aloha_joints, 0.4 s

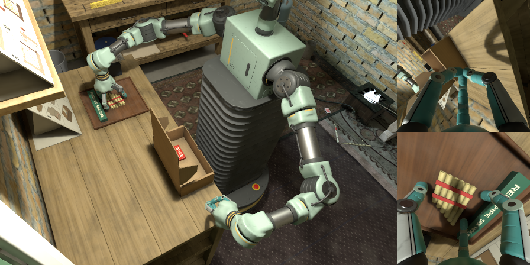R joints 67 42 -70 73 107 -108 62, 573 -337 831, 0 0 -100, 100 0 0, 97, tips 0 -80 146, 39 22 147, -39 22 146. L joints 28 65 -24 86 147 -108 -49, 422 371 893, -2 -71 -71, 2 71 -71, 0, tips 0 6 146, 7 -6 147, -7 -6 147. Torso joints 359. Base. Camera 731 675 1860, -35 -50 -79, -87 49 7
[0.489, 1.128, -0.427, 1.502, 2.560, -1.886, -0.854, 0.00, 0.000, 0.006, 0.146, 0.007, -0.006, 0.147, -0.007, -0.006, 0.147, 1.163, 0.735, -1.213, 1.266, 1.863, -1.881, 1.078, 0.68, 0.000, -0.080, 0.146, 0.039, 0.022, 0.147, -0.039, 0.022, 0.146, 0.359, 0.000, 0.000, 0.000]

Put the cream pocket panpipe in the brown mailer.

[0.488, 1.128, -0.427, 1.501, 2.561, -1.886, -0.855, 0.00, 0.000, 0.002, 0.145, 0.003, -0.003, 0.145, -0.001, -0.003, 0.144, 1.143, 0.731, -1.202, 1.254, 1.842, -1.867, 0.982, 0.69, 0.000, -0.080, 0.146, 0.039, 0.022, 0.147, -0.039, 0.023, 0.147, 0.359, 0.000, 0.000, 0.000]
